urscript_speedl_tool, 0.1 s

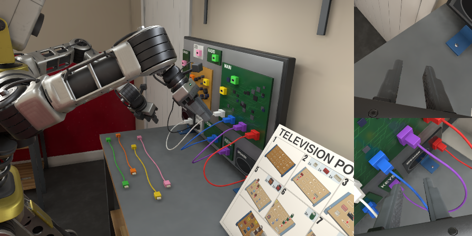R 98 299 839, 67 72 -17, -25 1 -97, 30. L -103 447 1190, 35 73 59, 86 0 -51, 30. Base. Camera 524, 1 35 94, 100 -1 0

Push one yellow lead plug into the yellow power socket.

speedl(in_tool([-0.005, 0.078, 0.022, -0.49, -0.02, 0.50]), a=5) # right
rq_move(186) # right
speedl(in_tool([-0.139, -0.046, -0.064, 0.48, 0.06, -0.58]), a=5) # left
rq_move(186) # left
set_base([0.000, 0.000, 0.00])
